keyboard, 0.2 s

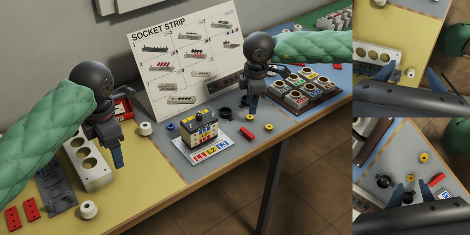R 203 684 802, 0 100 0, 1 0 -100, 40. L -191 590 539, 0 100 0, 55 0 -83, 80. Camera 747, -3 67 74, 100 5 0

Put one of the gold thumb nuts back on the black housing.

R> a1 f23
